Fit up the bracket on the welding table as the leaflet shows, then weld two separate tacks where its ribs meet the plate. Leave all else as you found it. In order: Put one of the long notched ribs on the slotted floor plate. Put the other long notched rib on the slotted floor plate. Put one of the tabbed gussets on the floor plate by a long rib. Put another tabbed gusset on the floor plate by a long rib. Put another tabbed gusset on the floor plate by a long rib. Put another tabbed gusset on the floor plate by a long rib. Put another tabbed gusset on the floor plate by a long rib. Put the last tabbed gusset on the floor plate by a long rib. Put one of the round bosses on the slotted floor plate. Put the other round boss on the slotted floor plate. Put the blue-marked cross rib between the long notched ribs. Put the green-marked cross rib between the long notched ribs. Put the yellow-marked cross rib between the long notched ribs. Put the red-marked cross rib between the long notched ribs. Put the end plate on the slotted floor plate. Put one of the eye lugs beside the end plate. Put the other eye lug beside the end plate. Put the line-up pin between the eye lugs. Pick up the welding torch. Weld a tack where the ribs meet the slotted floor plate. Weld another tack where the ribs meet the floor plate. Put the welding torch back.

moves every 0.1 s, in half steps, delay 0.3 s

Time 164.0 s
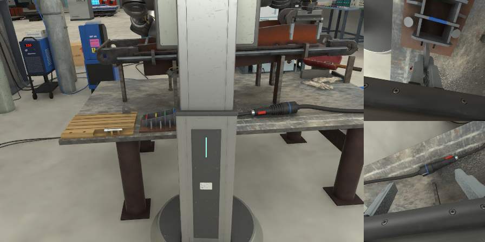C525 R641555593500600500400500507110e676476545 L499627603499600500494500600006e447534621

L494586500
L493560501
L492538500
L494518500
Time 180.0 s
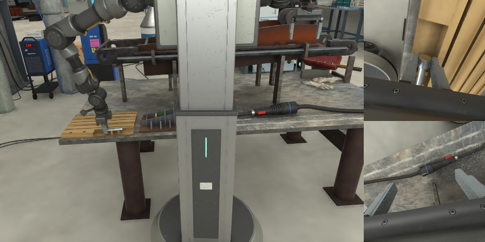C525 R641555593500600500400500507110e676476545 L394661577498597526493474596024e371535552

Le500510466
Le501510467
Le503512466
Le504514465
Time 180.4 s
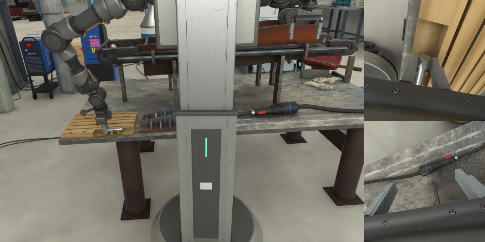C525 R641555593500600500400500507110e676476545 L394661577498597526493474596024e370537545

Le506514463
Le507516462
Le508518460
Le510520459
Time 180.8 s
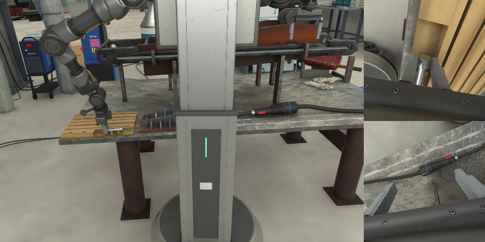C525 R641555593500600500400500507110e676476545 L394661577498597526493474596024e370539538

Le513520459
Le515524456
Le520526452
L501502501e524530450
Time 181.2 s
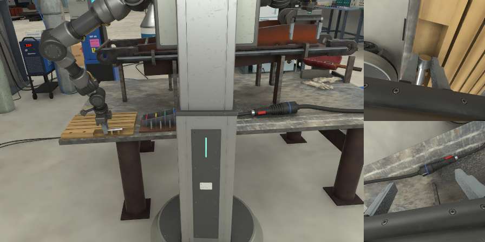C525 R641555593500600500400500507110e676476545 L394661577498597526493474596024e372542530

L501500501e527530453
L501488501e514512466
L504474501503498500500
L521458501506492500500
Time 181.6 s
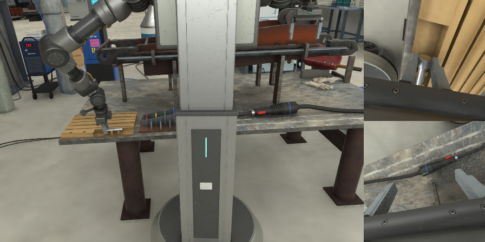C525 R641554593500600500400500507110e676476545 L394661577498597526493474596024e375547521

L544450501507482499500
L576448500506470497500
L602448503506458497500
L616450503504452496500
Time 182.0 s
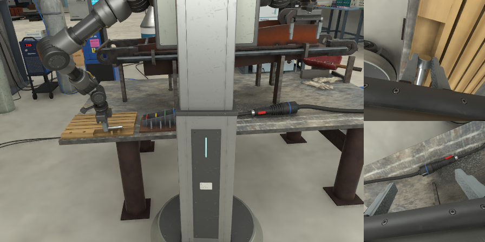C525 R641554593500600500400500507110e676476545 L395657577497596527491472596024e376546516

L620452504504452493500
L622456503503452492500
L626462501501450493500
L627476503499448493500e612608501
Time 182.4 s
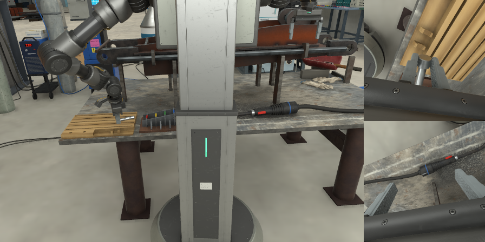C525 R641554593500600500400500507110e676476545 L414646578491595529465469588024e381551510

L630490503499446493500e610598528
L629498504497448494500e598580549
L632502501496448493500e599570551
L633502500497448492500
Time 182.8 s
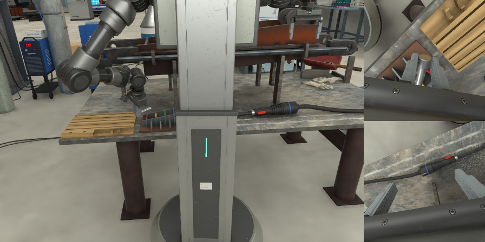C525 R641554593500600500400500507110e676476545 L440639578486595526434471570024e399570508

L633500500500446492500
L632500501499448493500
L632500501497448492500
L619500503496452493500
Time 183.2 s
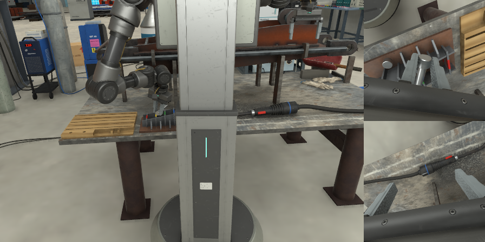C525 R641555593500600500400500507110e676476545 L467638578481597518412476540024e419585519

L600502501494460494500
L571522500494472494500
L540546500493484496500
L516566501492494497500
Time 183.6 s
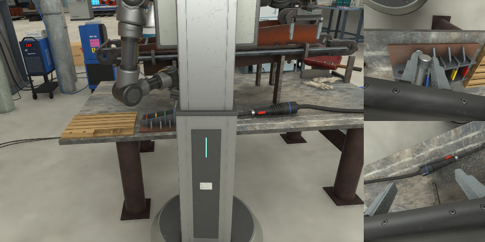C525 R641555593500600500400500507110e676476545 L493639578481598509402480506024e441593529

L504572501493498499500
L499560501496500499500
L497538500
L499518499499500499500
